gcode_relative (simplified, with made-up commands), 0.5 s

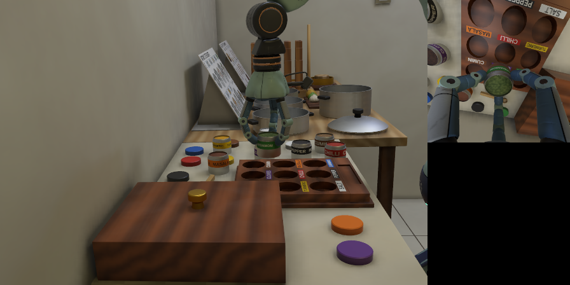R 403 129 115, 0 -1 -100, 17 99 -1, 47, tips 0 -32 146, 27 16 146, -27 15 146. Base. Camera 299 1046 367, 23 -93 -27, -97 -23 -6

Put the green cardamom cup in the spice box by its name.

G91 G1 X25.4 Y73.8 Z-22.9 A0.0 B0.0 C0.0 S32.0
